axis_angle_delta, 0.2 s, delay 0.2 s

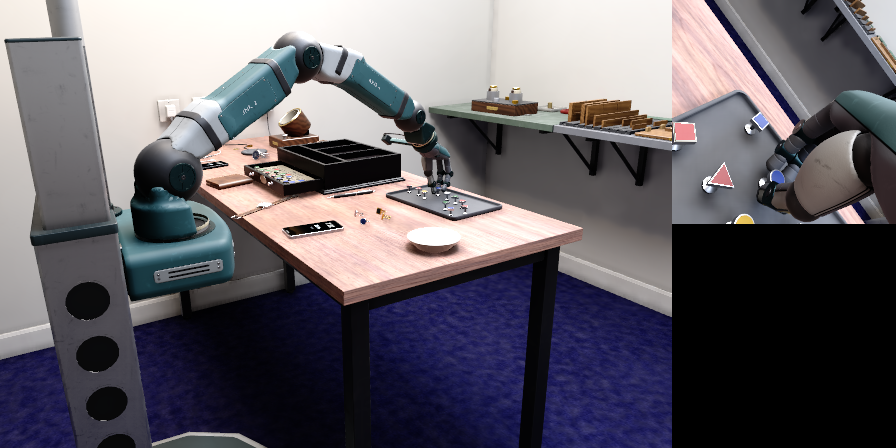R 767 213 28, 6 -3 -100, 94 33 5, 11, tips 15 34 125, 21 61 125, 4 59 126. Base. Camera -80 -1011 419, 39 87 -31, 91 -42 -3

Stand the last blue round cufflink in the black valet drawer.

position: -0.8 0.4 3.5; rotation: 0.01 0.10 0.99 0.3; gripper: 0.0; thumb: 0.0 0.6 -0.2; index: 0.0 -0.3 -0.1; middle: 0.0 -0.2 -0.1
base: 0.0 0.0 0.0
